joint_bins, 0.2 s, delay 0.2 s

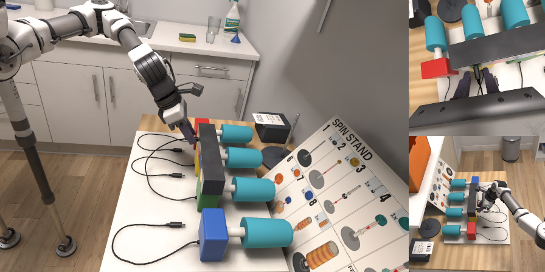R joints -77 97 93 132 117 71 109, 706 95 135, 52 10 -85, 18 -98 0, 29. Torso joints 607. Camera 756 -500 553, -2 82 -57, 99 11 13

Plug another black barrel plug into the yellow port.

124 132 121 135 122 131 126 69 128
